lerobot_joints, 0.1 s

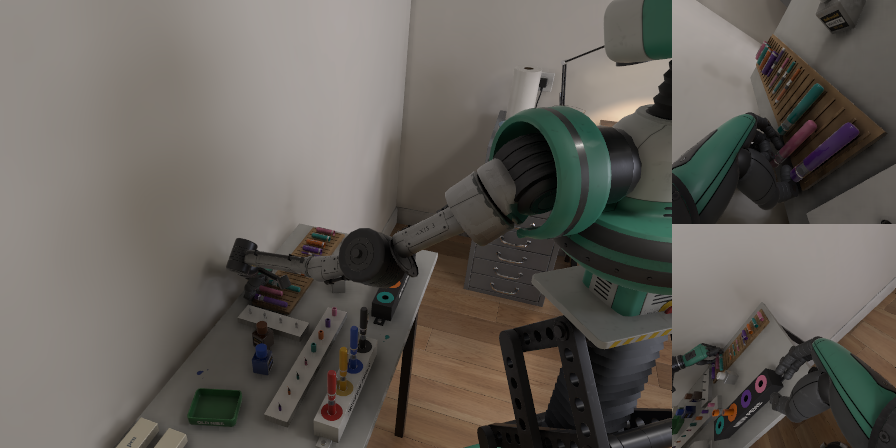R joints 32 14 -44 71 84 -47 31, 472 106 104, -42 86 -30, 87 29 -40, 26, tips 15 27 124, 24 67 125, 6 68 125, -10 40 67, -21 39 60. L joints 23 44 7 37 80 -56 -102, 460 609 -1, 19 24 -95, -78 62 0, 12, tips 17 -28 106, 17 -66 108, 6 -43 74, -10 -40 66, -21 -39 59. Torso joints 324. Base. Camera -564 687 840, 81 -23 -54, -27 -96 0
{"right_j1.pos": 32.1, "right_j2.pos": 13.5, "right_j3.pos": -44.3, "right_j4.pos": 70.9, "right_j5.pos": 83.9, "right_j6.pos": -47.4, "right_j7.pos": 31.1, "right_grip.pos": 27, "right_thumb_x.pos": 15.1, "right_thumb_y.pos": 26.9, "right_thumb_z.pos": 124.0, "right_index_x.pos": 23.5, "right_index_y.pos": 67.1, "right_index_z.pos": 125.2, "right_middle_x.pos": 6.5, "right_middle_y.pos": 67.8, "right_middle_z.pos": 125.0, "right_ring_x.pos": -10.1, "right_ring_y.pos": 40.3, "right_ring_z.pos": 66.5, "right_little_x.pos": -21.0, "right_little_y.pos": 39.1, "right_little_z.pos": 60.1, "left_j1.pos": 23.2, "left_j2.pos": 44.3, "left_j3.pos": 7.3, "left_j4.pos": 37.0, "left_j5.pos": 79.8, "left_j6.pos": -55.9, "left_j7.pos": -102.2, "left_grip.pos": 13, "left_thumb_x.pos": 16.8, "left_thumb_y.pos": -27.5, "left_thumb_z.pos": 106.3, "left_index_x.pos": 17.3, "left_index_y.pos": -66.3, "left_index_z.pos": 108.0, "left_middle_x.pos": 6.2, "left_middle_y.pos": -43.3, "left_middle_z.pos": 74.2, "left_ring_x.pos": -9.5, "left_ring_y.pos": -40.3, "left_ring_z.pos": 65.9, "left_little_x.pos": -21.0, "left_little_y.pos": -39.2, "left_little_z.pos": 59.3, "t1.pos": 324.1, "forward.pos": 0.0, "left.pos": 0.0, "turn_left.pos": 0.0}

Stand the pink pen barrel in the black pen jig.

{"right_j1.pos": 32.2, "right_j2.pos": 13.4, "right_j3.pos": -44.4, "right_j4.pos": 70.7, "right_j5.pos": 83.9, "right_j6.pos": -47.4, "right_j7.pos": 31.1, "right_grip.pos": 27, "right_thumb_x.pos": 15.2, "right_thumb_y.pos": 26.7, "right_thumb_z.pos": 124.0, "right_index_x.pos": 23.3, "right_index_y.pos": 67.1, "right_index_z.pos": 125.2, "right_middle_x.pos": 6.5, "right_middle_y.pos": 67.8, "right_middle_z.pos": 124.9, "right_ring_x.pos": -10.2, "right_ring_y.pos": 40.4, "right_ring_z.pos": 66.5, "right_little_x.pos": -20.8, "right_little_y.pos": 38.6, "right_little_z.pos": 59.4, "left_j1.pos": 25.1, "left_j2.pos": 43.8, "left_j3.pos": 7.0, "left_j4.pos": 33.9, "left_j5.pos": 79.8, "left_j6.pos": -55.5, "left_j7.pos": -104.4, "left_grip.pos": 13, "left_thumb_x.pos": 16.8, "left_thumb_y.pos": -27.5, "left_thumb_z.pos": 106.3, "left_index_x.pos": 17.3, "left_index_y.pos": -66.4, "left_index_z.pos": 107.8, "left_middle_x.pos": 6.2, "left_middle_y.pos": -43.5, "left_middle_z.pos": 74.4, "left_ring_x.pos": -9.6, "left_ring_y.pos": -40.4, "left_ring_z.pos": 65.8, "left_little_x.pos": -21.2, "left_little_y.pos": -39.2, "left_little_z.pos": 59.1, "t1.pos": 324.1, "forward.pos": 0.0, "left.pos": 0.0, "turn_left.pos": 0.0}
